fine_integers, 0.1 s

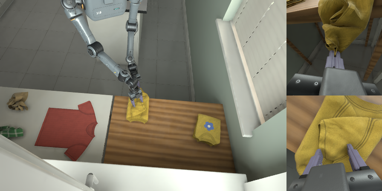R 633 -4 802, 36 7 -93, 20 -98 0, 66. L 443 99 700, 94 -8 -34, -22 -90 -38, 3. Base. Camera 1299 -343 2093, -46 27 -84, 43 90 5
63293,-417,80241,-30364,-3037,-5856,6588,44306,9856,69966,-23540,6026,-16789,335,0,0,0

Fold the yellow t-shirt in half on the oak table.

63289,-427,80184,-30357,-3037,-5858,6592,44307,9856,69867,-23537,6022,-16787,835,11,-6,0
